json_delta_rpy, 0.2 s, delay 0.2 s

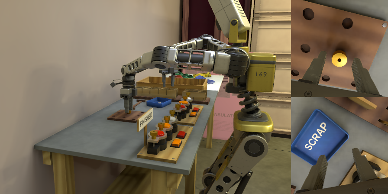R 426 -247 127, 0 0 -100, -78 -63 0, 46. L 568 67 39, 0 0 -100, -2 -100 0, 47. Base. Camera 65 1339 417, 30 -93 -22, -95 -31 0

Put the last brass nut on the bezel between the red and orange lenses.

{}
